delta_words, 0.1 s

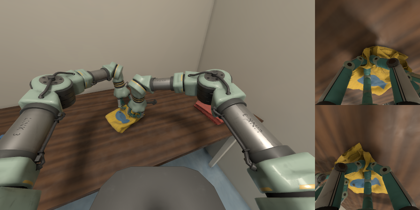R -121 457 440, -18 97 18, -27 12 -95, 5, tips 0 -14 145, 0 2 144, -14 9 143. L -209 460 525, 6 100 -6, 96 -4 26, 7, tips 0 13 145, 3 -4 147, -14 -9 142. Base. Head 0 40. Camera 1292, 0 65 76, 100 0 0

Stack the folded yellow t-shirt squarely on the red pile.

R right 1 down 5 away 2 ccw 1 open 25t500528481i469480465m529482475 L left 1 down 6 away 1 ccw 1 open 23t500471480i465523461m527517479 B500500500
